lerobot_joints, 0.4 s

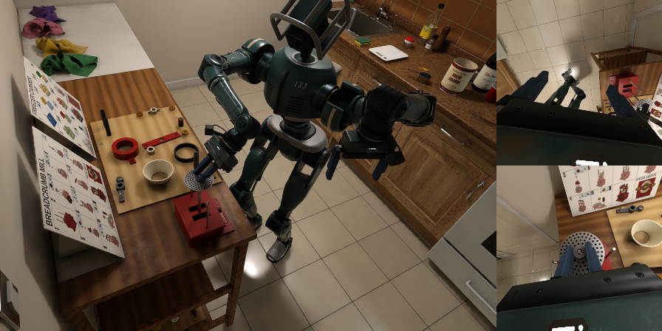R joints 107 -9 -101 63 -114 87 93, 603 59 253, 66 -25 -71, -35 -94 0, 23. L joints 150 49 -130 65 -62 114 -125, 438 432 433, 0 1 -100, 72 -69 0, 110. Torso joints 407. Base. Camera 1060 567 989, -57 -42 -71, -67 74 10
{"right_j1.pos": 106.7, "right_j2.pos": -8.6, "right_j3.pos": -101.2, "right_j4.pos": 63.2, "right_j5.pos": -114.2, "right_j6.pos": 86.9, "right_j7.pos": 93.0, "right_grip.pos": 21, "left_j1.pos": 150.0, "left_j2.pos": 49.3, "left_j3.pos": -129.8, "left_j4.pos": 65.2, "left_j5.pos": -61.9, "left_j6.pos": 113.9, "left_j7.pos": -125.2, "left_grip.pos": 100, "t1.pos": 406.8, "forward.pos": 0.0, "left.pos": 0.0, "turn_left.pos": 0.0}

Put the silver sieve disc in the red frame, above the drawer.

{"right_j1.pos": 103.8, "right_j2.pos": -8.5, "right_j3.pos": -103.2, "right_j4.pos": 64.4, "right_j5.pos": -116.3, "right_j6.pos": 85.3, "right_j7.pos": 95.8, "right_grip.pos": 0, "left_j1.pos": 150.0, "left_j2.pos": 49.3, "left_j3.pos": -129.8, "left_j4.pos": 65.2, "left_j5.pos": -61.9, "left_j6.pos": 113.9, "left_j7.pos": -125.2, "left_grip.pos": 100, "t1.pos": 406.9, "forward.pos": -0.1, "left.pos": 0.0, "turn_left.pos": 0.0}
